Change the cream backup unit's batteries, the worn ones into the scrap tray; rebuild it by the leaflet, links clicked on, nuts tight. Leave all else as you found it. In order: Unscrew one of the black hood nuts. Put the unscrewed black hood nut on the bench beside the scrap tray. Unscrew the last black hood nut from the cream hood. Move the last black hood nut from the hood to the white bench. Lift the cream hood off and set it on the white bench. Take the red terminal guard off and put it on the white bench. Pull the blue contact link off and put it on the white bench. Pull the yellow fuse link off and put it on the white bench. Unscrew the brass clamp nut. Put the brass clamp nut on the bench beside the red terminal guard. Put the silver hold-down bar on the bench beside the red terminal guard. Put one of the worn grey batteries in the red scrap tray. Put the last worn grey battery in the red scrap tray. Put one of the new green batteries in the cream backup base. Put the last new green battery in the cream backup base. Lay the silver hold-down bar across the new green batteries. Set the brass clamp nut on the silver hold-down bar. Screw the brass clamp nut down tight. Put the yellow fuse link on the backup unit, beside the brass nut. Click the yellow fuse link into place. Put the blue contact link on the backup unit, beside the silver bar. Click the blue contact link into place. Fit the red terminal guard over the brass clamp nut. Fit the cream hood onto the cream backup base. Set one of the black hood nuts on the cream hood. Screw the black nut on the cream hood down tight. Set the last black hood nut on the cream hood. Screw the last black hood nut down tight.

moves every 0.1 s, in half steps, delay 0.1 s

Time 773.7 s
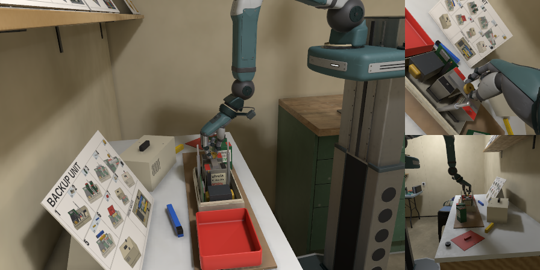C521 R503614502499600502404500470001t503536625i527561625m507544571e541474516

Rt495498500i505502500
Rt497497500i503503500
Rt503494500i498506500
Rt510492500i490508500
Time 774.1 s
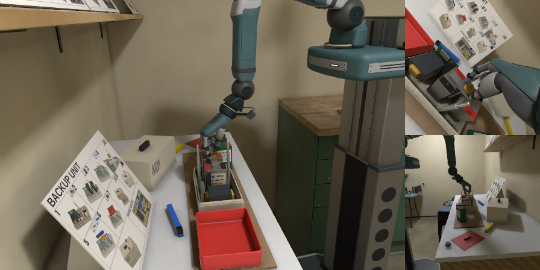C521 R503614501500600502404500470003t498535625i531562625m507544571e541474516

Rt515492500i485507500
Rt513496499i487503499
Rt508503499i493496499
Rt504511498i499489498
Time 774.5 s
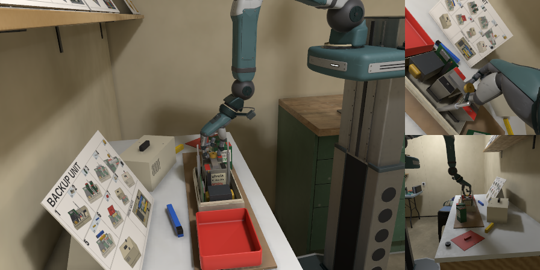C521 R503614502500600502404500470014t514528624i516569625m507544571e541474516

Rt502515497i502485497
Rt498514497i502486497
hold
Rt497514496i503486496
Rt497515496i504486496
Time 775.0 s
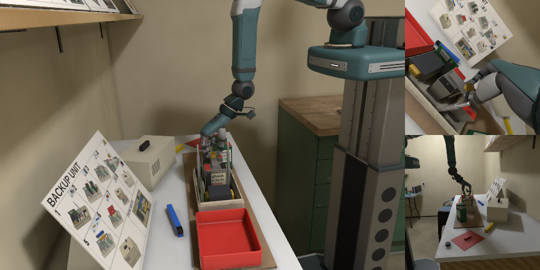C521 R503614501500600502405500470009t514531625i515565625m507544571e541474516

Rt497516496i505485496
Rt497517497i505485496
Rt498518497i504484496
Rt500518497i502484496
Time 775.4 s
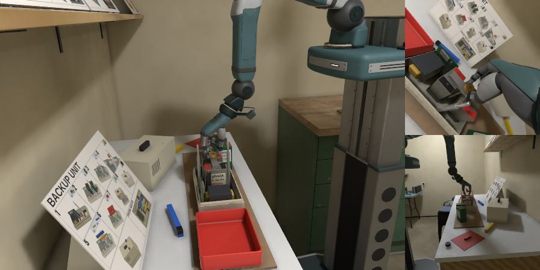C521 R503614501499600502404500470007t509532625i521564625m507544571e541474516

Ri499484496
Rt497502500i503498500
Rt495499500i504501500
Rt496498500i504502500
